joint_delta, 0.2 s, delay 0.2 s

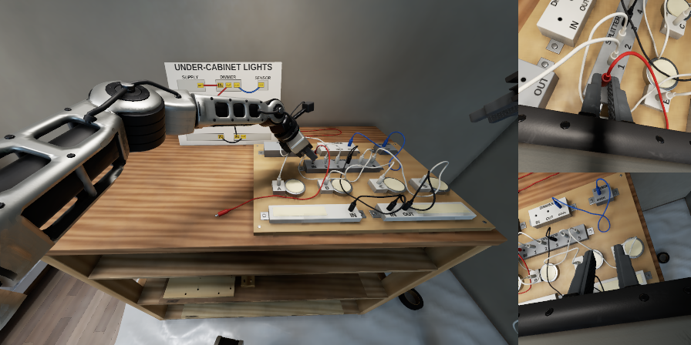R joints 120 70 -98 92 -90 76 18, 531 -400 254, 57 5 -82, 8 -100 0, 26. L joints 95 7 -111 57 -48 37 141, 602 -88 75, 24 -66 -71, -94 -34 0, 11. Torso joints 398. Base. Head 8 41. Camera 123 12 399, 75 11 -66, 15 -99 0

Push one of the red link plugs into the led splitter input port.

R499499500498500499499500 L479500503496499485485489 B500500500
